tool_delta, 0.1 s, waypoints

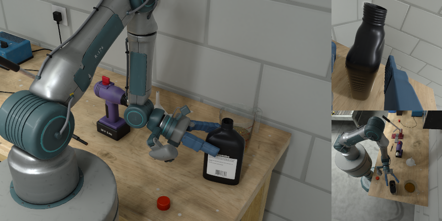R 152 826 997, 90 34 -28, -30 0 -95, 90. Camera 1846, 1 57 82, 100 -1 0

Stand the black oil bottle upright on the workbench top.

R512504481499500499500
